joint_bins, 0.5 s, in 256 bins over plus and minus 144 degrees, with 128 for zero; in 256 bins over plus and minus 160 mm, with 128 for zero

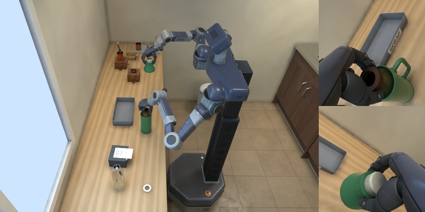R joints 89 102 -72 112 88 -70 33, 439 -350 363, 0 0 -100, 100 -8 0, 50, tips 16 15 124, 24 79 125, 6 80 125, -10 43 56, -22 42 51. L joints 29 58 -80 107 40 -77 35, 454 -1 193, 0 0 -100, -82 58 0, 37, tips 15 -19 125, 24 -71 126, 6 -71 126, -10 -40 66, -22 -39 60. Torso joints 683. Base. Camera 416 1204 1346, -3 -74 -67, -100 1 3

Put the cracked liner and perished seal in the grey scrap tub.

128 128 128 128 128 128 128 94 128 128 128 128 128 128 128 128 128 128 128 128 128 128 128 127 130 131 129 130 126 128 49 129 115 125 128 132 126 127 135 126 128 128 124 129 128 124 128 128 128 128
